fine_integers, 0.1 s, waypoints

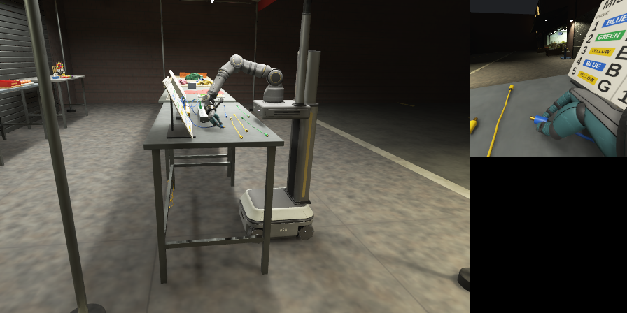R 439 289 846, -59 44 -67, 59 81 1, 2, tips 13 28 105, 13 49 106, 5 37 59. Base. Camera 621 1943 1203, -15 -94 -31, -99 15 2
43887,28919,84592,-7204,-22182,-3261,217,1316,2827,10471,1309,4929,10589,514,3679,5902,0,0,0

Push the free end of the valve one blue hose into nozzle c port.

43878,28929,85819,-7247,-22118,-3094,0,1416,3695,10183,1508,4112,10288,514,3678,5576,-8,-22,-1
